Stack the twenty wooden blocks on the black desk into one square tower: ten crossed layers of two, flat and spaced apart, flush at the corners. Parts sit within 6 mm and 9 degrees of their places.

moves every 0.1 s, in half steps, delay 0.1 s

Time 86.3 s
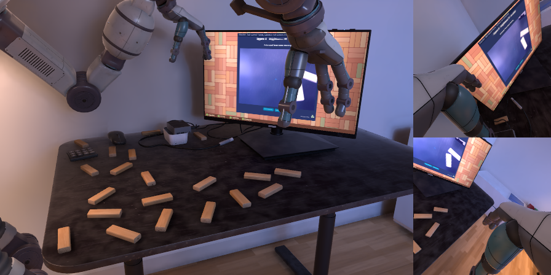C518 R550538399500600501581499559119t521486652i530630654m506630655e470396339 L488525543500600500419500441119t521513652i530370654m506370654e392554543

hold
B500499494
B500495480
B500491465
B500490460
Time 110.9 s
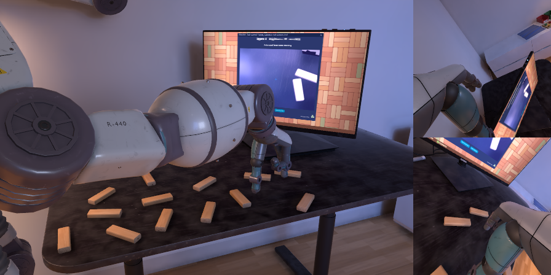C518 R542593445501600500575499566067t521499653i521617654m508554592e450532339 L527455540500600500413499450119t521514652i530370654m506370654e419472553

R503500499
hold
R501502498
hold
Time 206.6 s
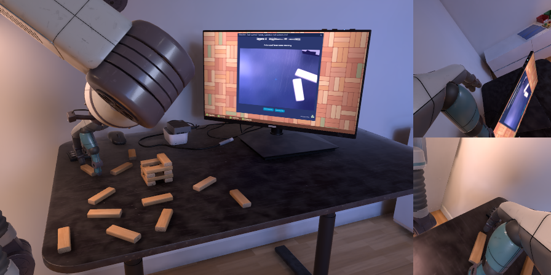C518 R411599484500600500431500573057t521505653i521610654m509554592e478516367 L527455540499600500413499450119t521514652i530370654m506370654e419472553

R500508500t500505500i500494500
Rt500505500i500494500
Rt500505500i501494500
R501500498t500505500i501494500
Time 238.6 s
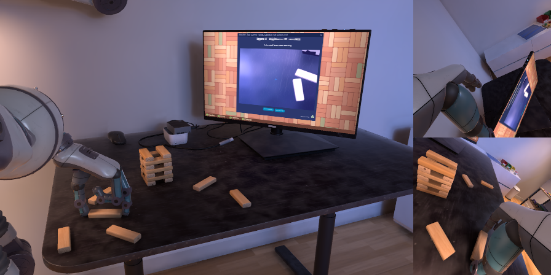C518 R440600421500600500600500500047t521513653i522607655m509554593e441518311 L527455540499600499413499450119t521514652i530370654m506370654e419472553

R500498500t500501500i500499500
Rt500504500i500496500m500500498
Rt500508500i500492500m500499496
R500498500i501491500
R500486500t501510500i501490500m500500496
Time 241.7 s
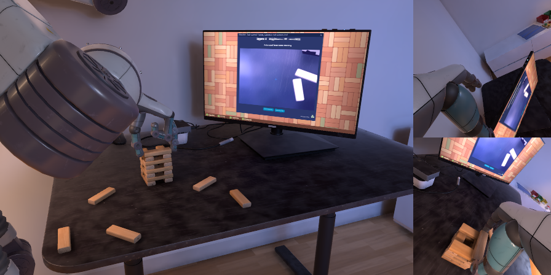C518 R466579464500600500592500538049t521513653i521608655m509556578e463521338 L527455540499600500413499450119t521514652i530370654m506370654e419472553

R501492498t500491500i500507500m500499504
R500482500500500500500t500488500i500509500m500498508
R499472497500500500500t500489500i500508500m500498509
R504474482500494500500i500504500m500499509
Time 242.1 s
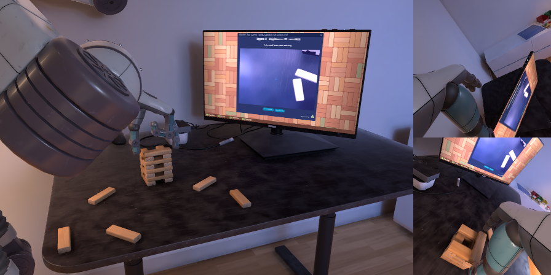C518 R466575463500600500592500539063t521502653i521617655m509554586e463520337 L527455540499600500413499450119t521514652i530370654m506370654e419472553

R508488462500486500500i501500500m500500506
R498512431500476500500i500498500m500501504e496436413
R481532406499468502500t501500500i500499500
R454544398501464503500
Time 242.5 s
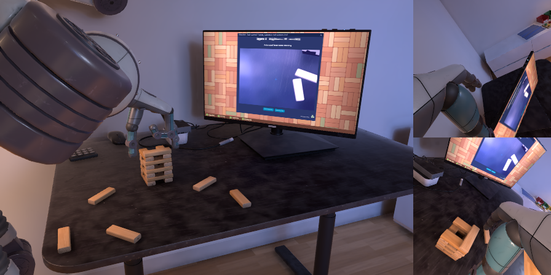C518 R466577450500600499585500553066t521499653i521617655m509554592e462508321 L527455540499600499413499450119t521514652i530370654m506370654e419472553

R431550409501460503500m500500501
R408552438501454503500
R393552473501452503500e479486469
R397550509501456503500e490520505
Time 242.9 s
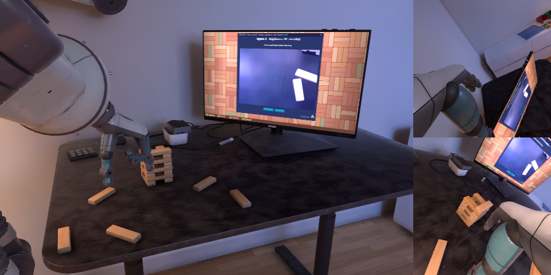C518 R448587437500600500563500577066t521499653i521617655m509554593e455499307 L527455539500600500413499450119t521514652i530370654m506370654e419472553

R410546531501464503500e495542526
R440536531499476502500
R465526521500486500500
R486514510
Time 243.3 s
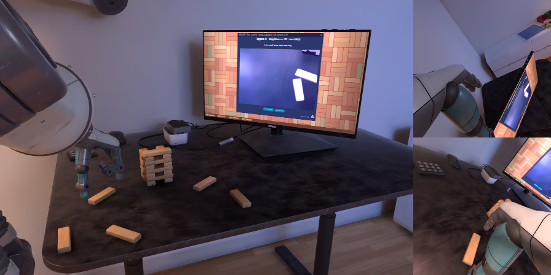C518 R434595443501600500547500588066t521499653i521617655m509554593e454507312 L527455540499600500413499450119t521514652i530370654m506370654e419472553

R495506502501498503500
hold
hold
R499508497t500502500i500499500
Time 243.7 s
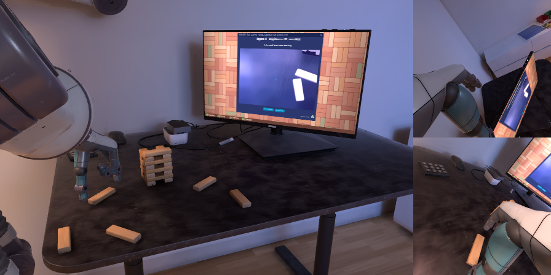C518 R433596443500600500546500589066t521499653i521617655m509554593e454507312 L527455540499600500413499450119t521514652i530370654m506370654e419472553

R499516497t500506500i500496500
R497520497i500496500
R498516499t500505500i500496500
R500512500t500505500i500496500
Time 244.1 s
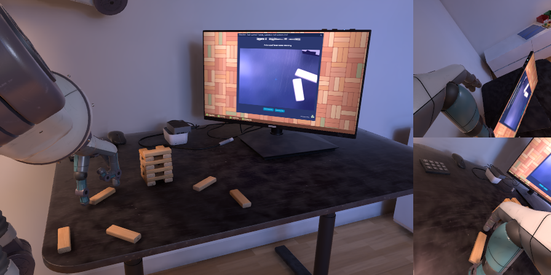C518 R433599442500600500546500589059t522505653i521613655m509554593e453508312 L527455540499600500413499450119t521514652i530370654m506370654e419472553

R502508501t500505500i500495500
Rt500505500i500496500
R500500500t500505500i500495500
Rt500505500i500495500
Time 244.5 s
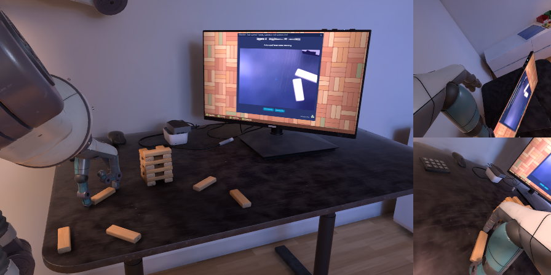C518 R433600443500600500546500589051t522511653i521608655m509554593e453509312 L527455540499600500413499450119t521514652i530370654m506370654e419472553

R500498500t500504500i500495500
Rt500504500i500495500
Rt500502500i500498500
R500500500t500506500i501495500m500500497
Rt500510500i501491500m500499496
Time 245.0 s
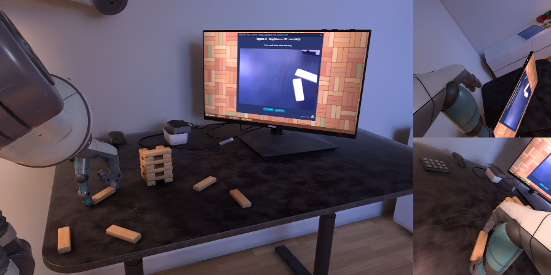C518 R433600442500600500546500589046t522513653i522605655m509554591e453509312 L527455540499600500413499450119t521514652i530370654m506370654e419472553

R500498500
R500486500t501510500i501490500m500500496
R500470500m500500496
R504442506500504500500m500500496
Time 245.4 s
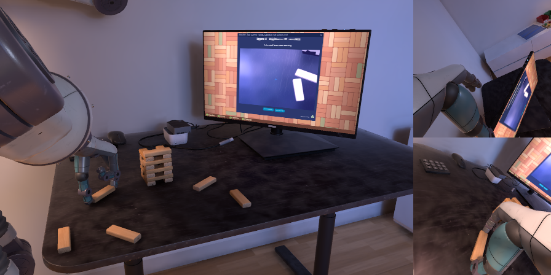C518 R433597442500600500546500589045t522514654i522605655m509554587e454508312 L527455540499600500413499450119t521514652i530370654m506370654e419472553

R510416512500508500500t500510499m500500496e521478508
R527404531498518499500
R543406550498530499500m500500496
R558426568498540499500
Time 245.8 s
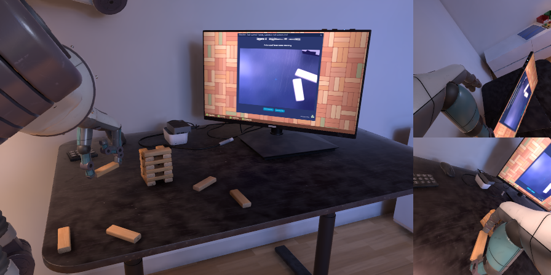C518 R438578448500600500558500582045t521514653i522605655m509554582e458507316 L527455539499600500413499450119t521514652i530370654m506370654e419472553

R569448579498546499500m500501497e527560595
R573470585500548500500e522566608
R571488584501548498500e514568612
R562508574499544497500e504564604
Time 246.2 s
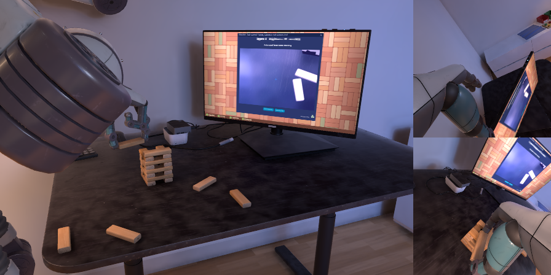C518 R453571465498600501582501558045t521514653i522605655m509555580e463519336 L527455540499600500413499450119t521514652i530370654m506370654e419472553

R554516562499538497500e499552589
R537526544499526497500
R521538525499514497500
R509534510
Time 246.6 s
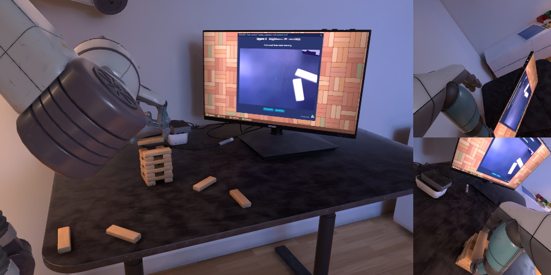C518 R461576475499600500592501540045t521514653i522605655m509555580e462528349 L527455540499600499413499450119t521514652i530370654m506370654e419472553

R505522504501502498500
R500512500
hold
hold
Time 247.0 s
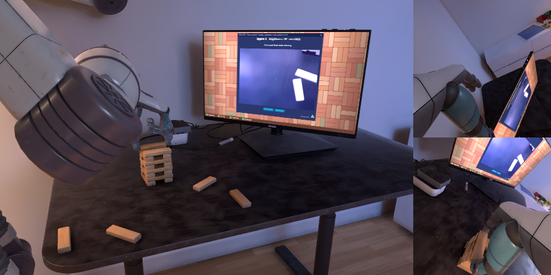C518 R462579475499600500592501539045t521514653i522605655m509555580e461529350 L527455540499600500413499450119t521514652i530370654m506370654e419472553

Rt502509500i500490500m500501499
Rt501507500i500492500
R500502500t500502500i500497500m500500499
Rt499500500i501500500m500499501
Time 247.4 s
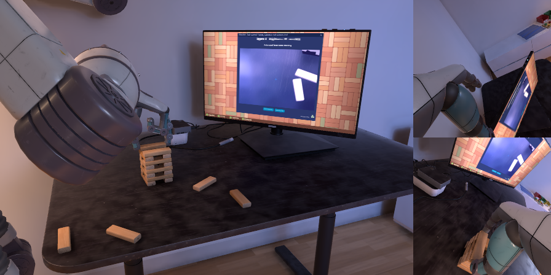C518 R462579475499600500592501539047t521514653i521605655m509556579e461529350 L527455540499600500413499450119t521514652i530370654m506370654e419472553

Rt500499500i501501500
Ri500501500
R500500500t500499500i500501500
Rt500497500i500503500
R500496500t500491500i500507500m500500504
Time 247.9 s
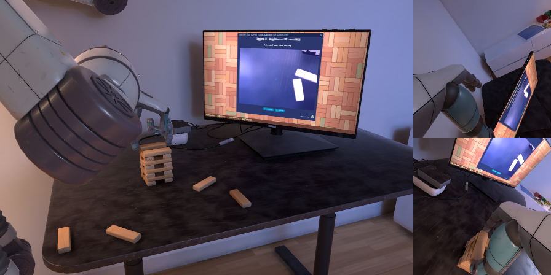C518 R462579475499600500592501539050t521511653i522608655m509555580e461529350 L527455540499600500413499450119t521514652i530370654m506370654e419472553

R500494500t500489500i500509500m500500507
R500484500t500490500i500508500m500500507
R503474497i500504500m500500507
R517468489500490500500i500501500m500500506
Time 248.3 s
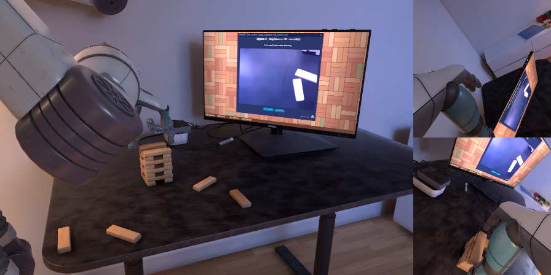C518 R462575475499600500592501539066t521500653i522617655m509555588e462528350 L527455540499600500413499450119t521514652i530370654m506370654e419472553

R531470479500476500500e530446453
R554478464500460500500m500500503e537418424
R570488453499450502500e533400404
R578498446501444503500e524392400
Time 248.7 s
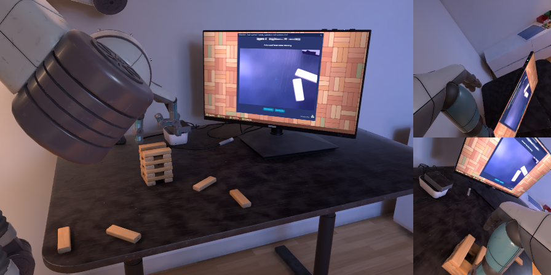C518 R472571468500600499579501562066t521499653i522617655m509554593e468513336 L527455540499600499413499450119t521514652i530370654m506370654e419472553

R581502447501440503500
R580508446501440503500
R580510446503442503500
R576514449503446503500
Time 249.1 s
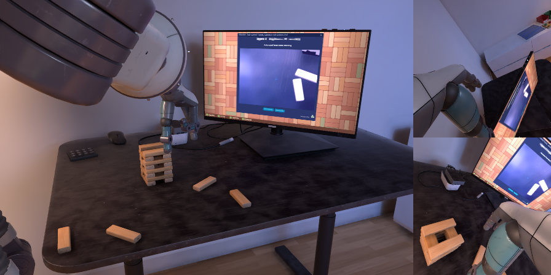C518 R488572457501600498545501589066t521499653i522617655m509554593e471493321 L527455540499600500413499450119t521514652i530370654m506370654e419472553

R570516453503452503500
R564518460503456503500e520442492
R559520462501458503500e522452504
R561522463501460503500
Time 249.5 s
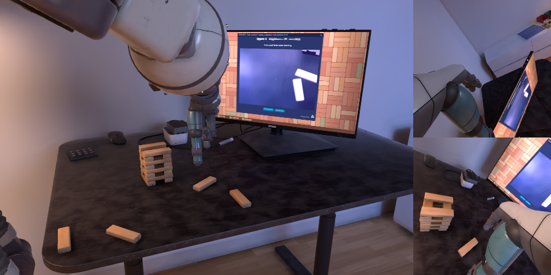C518 R502576449501600500513500599066t521499653i522617655m509554593e475481318 L527455540499600500413499450119t521514652i530370654m506370654e419472553

R556528463501460503500
R558536464499458502500
R558540464499458502500
R556554465499460502500
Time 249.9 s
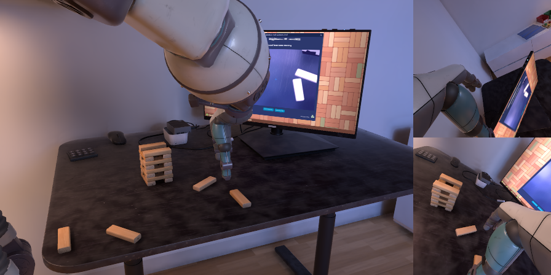C518 R514583441500600500483500598066t521499653i522617655m509554593e477482322 L527455540499600500413499450119t521514652i530370654m506370654e419472553

R547568470502466501500
R531564479500478500500
R516546491498490499500
R504522500499496497500
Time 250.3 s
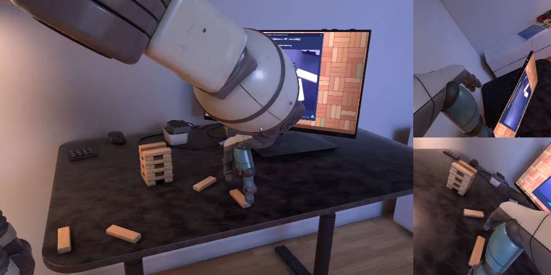C518 R522596436499600500466499594066t521499653i522617655m509554593e478490329 L527455540499600500413499450119t521514652i530370654m506370654e419472553

R498508499
hold
hold
R504508501t500501500i500499500
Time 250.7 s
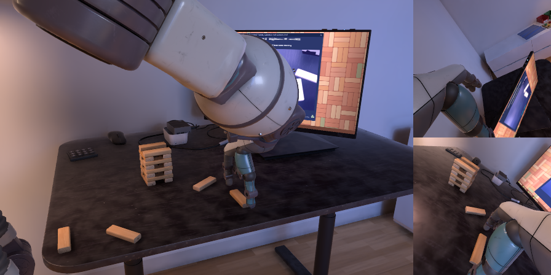C518 R521597436500600500465500594066t521499653i522617655m509554593e478491329 L527455540500600500413499450119t521514652i530370654m506370654e419472553

R508514503t500504500i500495500
R505516504t500505500
R502514501t500505500i500495500
R500510500t500504500i500495500
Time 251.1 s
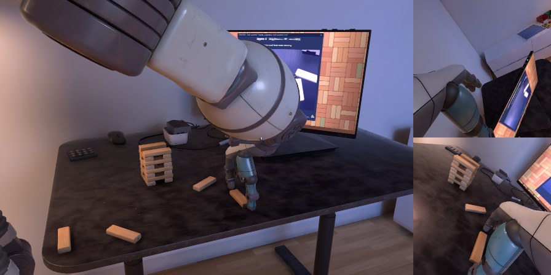C518 R522600437500600500465500594059t521504653i522612655m509554593e478493331 L527455540499600500413499450119t521514652i530370654m506370654e419472553

R500508500t500504500i500495500
Rt500504500i500495500
Rt500504500i500495500
R501500498t500504500i500495500
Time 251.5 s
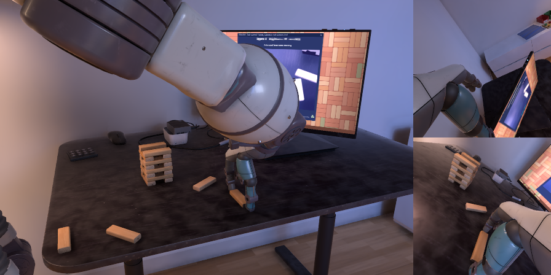C518 R522600437500600500465500594053t521508653i522608654m509554593e478493332 L527455540499600500413499450119t521514652i530370654m506370654e419472553

Rt500504500i500494500
Rt500504500i500495500
Rt500504500i500494500
Rt500502500i500497500
Rt500506500i500493500m500500497
R502498501t500509500i501491500m500499496
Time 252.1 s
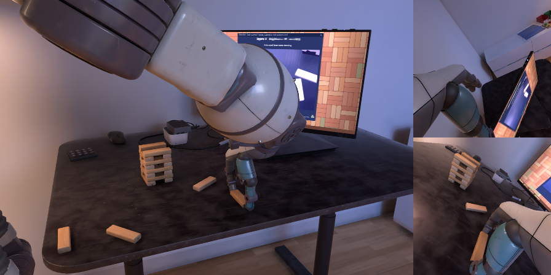C518 R522600436500600500465500594048t521511653i521604654m509554593e478493331 L527455540499600500413499450119t521514652i530370654m506370654e419472553

R502488501
R497474503t500511500i501490500m500500496
R483460511m500500496
R464450523m500500496
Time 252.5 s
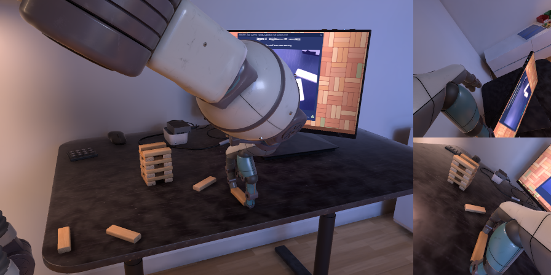C518 R522596437500600500465500594046t521512653i521603655m509554588e478491330 L527455540499600500413499450119t521514652i530370654m506370654e419472553

R440444542t501510499m500500496
R420442556499498502500
R411444563499496502500m500500496e510480502
R406448565e512482509
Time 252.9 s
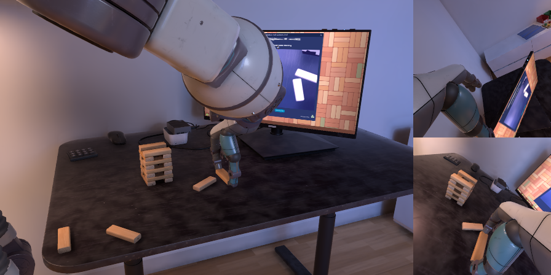C518 R508585446500600500465500594046t521512653i521603655m509554583e479486328 L527455540499600500413499450119t521514652i530370654m506370654e419472553

R405452567m500501497e513490516
R405458567502498501500
R408464564502496501500
R414468560
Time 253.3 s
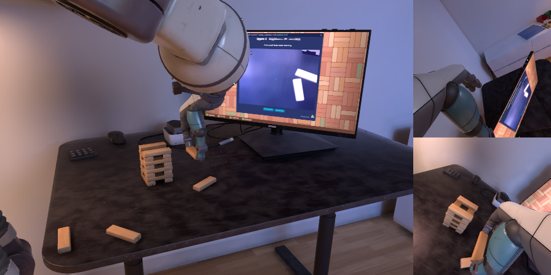C518 R488575461500600500463500593046t521512653i521603655m509555580e482486332 L527455540499600499413499450119t521514652i530370654m506370654e419472553

R425478553500498500500
R437492543499498502500e511512534
R457508531501498503500e509512529
R476520519
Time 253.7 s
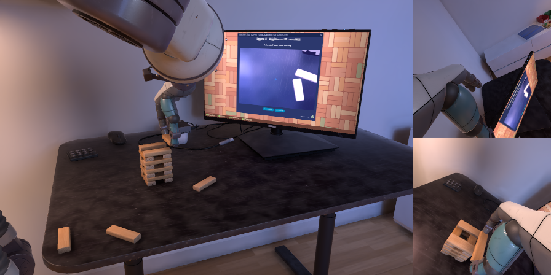C518 R473571471500600500462500592046t521512653i521603655m509555580e484488339 L527455540499600500413499450119t521514652i530370654m506370654e419472553

R486526508
R495520502
hold
hold
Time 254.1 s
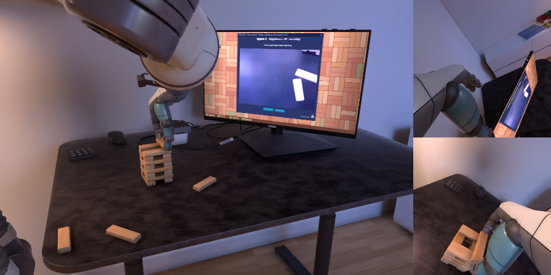C518 R471575473500600500461500592046t521512653i521603655m509555580e484491340 L527455540500600500413499450119t521514652i530370654m506370654e419472553

hold
hold
Rt500507500i501492500m500501499
R503500499t500502500i500497500m500500499
Rt500499500i500501500m500499500
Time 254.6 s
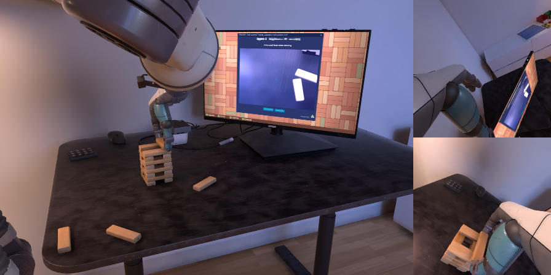C518 R471575473500600500461499592048t521512653i521603655m509555579e484491340 L527455540499600500413499450119t521514652i530370654m506370654e419472553

R500502500m500499501
R500502500t500499500i500501500
Ri500501500
R502496501t500497500i500503500
R500492500t500494500i500507500m500500504
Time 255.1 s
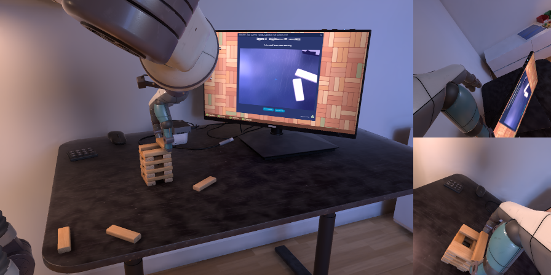C518 R471576473500600500461500592050t521510653i521605655m509555580e484491340 L527455540499600500413499450119t521514652i530370654m506370654e419472553

R500484500t500491500i500509500m500500507
R500476496t500491500i500509500m500500507
R496472482500494500500m500500507
R492476459500488500500m500500506
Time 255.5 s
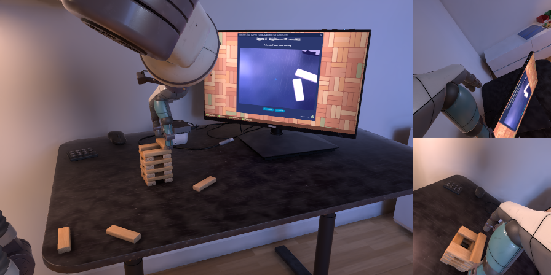C518 R470571472500600500460499592065t521500653i521616655m509554588e484488338 L527455540499600499413499450119t521514652i530370654m506370654e419472553

R486488429500480500500
R481500401500474500500m500500503
R478512387499470502500
R477518383497468501500
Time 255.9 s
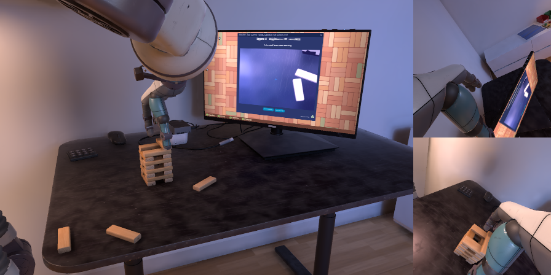C518 R468570456501600501447500585066t521499653i521617655m509554592e478483324 L527455540499600499413499450119t521514652i530370654m506370654e419472553

R475526382497466501500
R477530383499466502500e465468438
R478536385499468504500
R480540386497468501500
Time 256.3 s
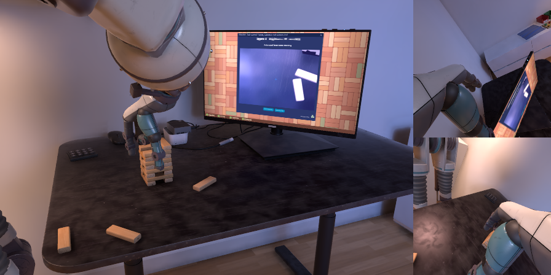C518 R463575431501600501428500570066t521499653i521617655m509554593e470476310 L527455540499600499413499450119t521514652i530370654m506370654e419472553

R479550388497470501500
R479558394497472501500
R484564411497476501500
R486562433497480501500
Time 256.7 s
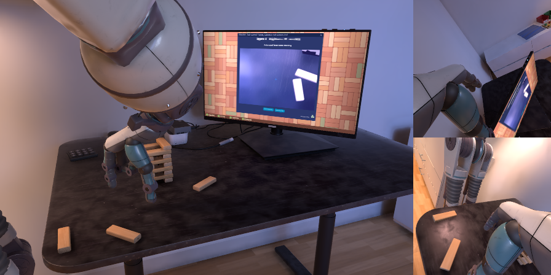C518 R459586408501600501415500553066t521499653i521617655m509554593e464474303 L527455540500600500413499450119t521514652i530370654m506370654e419472553

R493552461497488501500
R497536484
R501518496
hold
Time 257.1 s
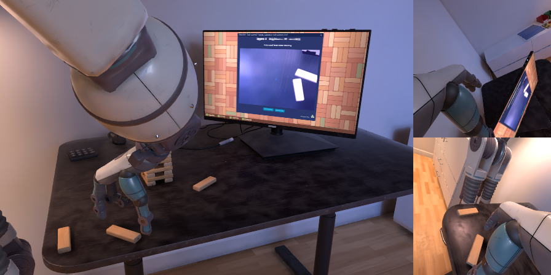C518 R457596401500600500412500547066t521499653i521617655m509554593e464476303 L527455540499600500413499450119t521514652i530370654m506370654e419472553

R500500500500500500500
hold
hold
R500510500t500503500i500499500
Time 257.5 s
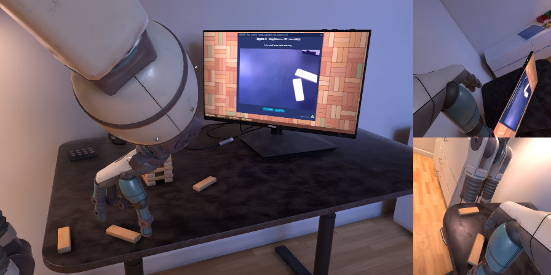C518 R457596401500600500411500547066t521499653i521617655m509554593e463476303 L527455540499600500413499450119t521514652i530370654m506370654e419472553

R500518500t500506500i500496500
R500520500t500506500
R500516500t500506500i500496500e506502507
R500512500t500506500i500496500
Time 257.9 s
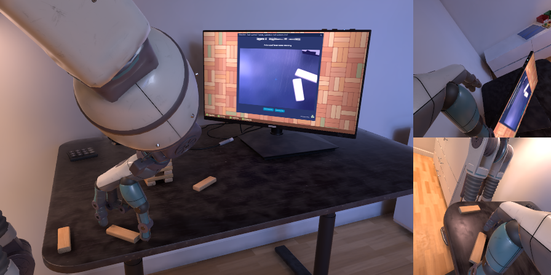C518 R457600401500600500412500547059t521504653i521613655m509554593e464478304 L527455540499600500413499450119t521514652i530370654m506370654e419472553

R500508500t500506500i500496500
Rt500505500i500496500
Rt500505500i500496500
Rt500505500i500496500
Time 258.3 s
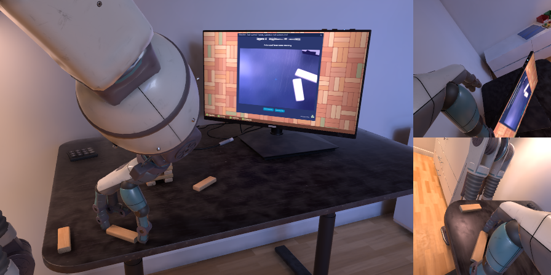C518 R457601401500600500412500547050t521511653i521608655m509554593e465478305 L527455540499600500413499450119t521514652i530370654m506370654e419472553

R501500498t500505500i500495500
Rt500505500
Rt500500501i501500500
Rt501503500i501497500m500500499
Rt501507500i501493500m500500496
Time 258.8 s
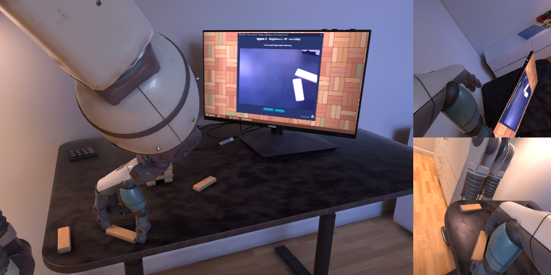C518 R457601401500600500411500547047t521513653i521606655m509554593e465478305 L527455540499600500413499450119t521514652i530370654m506370654e419472553

R500498500t501509499i501490500
R499486502m500500496
R500470504t500510499i501490500m500500496
R501446522500506500500m500500496
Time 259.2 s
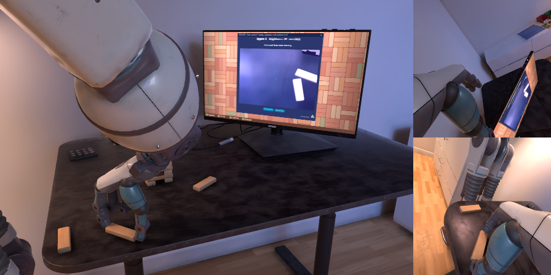C518 R457598401500600500411500547045t522514653i522605655m509554587e464477304 L527455540499600500413499450119t521514652i530370654m506370654e419472553

R500426545500514500500m500500496
R502424575500522500500m500500496
R502432599500528500500
R503444612500534500500m500500496e531512537
